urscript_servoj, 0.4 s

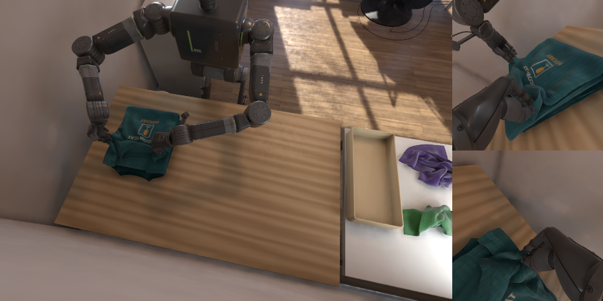R joints 78 53 -80 90 -122 96 -73, 514 -366 121, -7 20 -98, 30 -93 -21, 0, tips 15 40 125, 23 53 126, 2 49 126, -12 47 121, -28 49 109. L joints 70 13 -75 77 90 -56 -33, 477 -107 112, 0 -12 -99, -4 99 -12, 0, tips 16 -37 125, 22 -52 126, 5 -52 126, -12 -47 121, -27 -49 109. Torso joints 312. Base. Camera 840 287 1070, -39 -11 -92, -24 97 -1
servoj([1.3605, 0.9335, -1.4035, 1.5790, -2.1248, 1.6812, -1.2701]) # right
rq_move(255) # right
set_thumb([0.015, 0.040, 0.125]) # right
set_index([0.023, 0.053, 0.126]) # right
set_middle([0.002, 0.049, 0.126]) # right
set_ring([-0.012, 0.047, 0.121]) # right
set_little([-0.028, 0.049, 0.109]) # right
servoj([1.2291, 0.2213, -1.3166, 1.3412, 1.5760, -0.9743, -0.5803]) # left
rq_move(255) # left
set_thumb([0.016, -0.037, 0.125]) # left
set_index([0.022, -0.052, 0.126]) # left
set_middle([0.005, -0.052, 0.126]) # left
set_ring([-0.012, -0.047, 0.121]) # left
set_little([-0.027, -0.049, 0.109]) # left
set_torso([0.312])
set_base([0.000, 0.000, 0.0000])

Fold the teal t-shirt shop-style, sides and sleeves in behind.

servoj([1.3693, 0.9400, -1.3986, 1.5919, -2.1181, 1.6951, -1.2709]) # right
set_thumb([0.020, 0.077, 0.104]) # right
set_index([0.019, 0.028, 0.115]) # right
set_middle([0.005, 0.039, 0.120]) # right
servoj([1.2132, 0.2194, -1.3210, 1.3360, 1.5682, -0.9627, -0.5896]) # left
set_thumb([0.020, -0.076, 0.105]) # left
set_index([0.019, -0.029, 0.115]) # left
set_middle([0.005, -0.039, 0.120]) # left
set_base([0.000, 0.000, -0.0003])
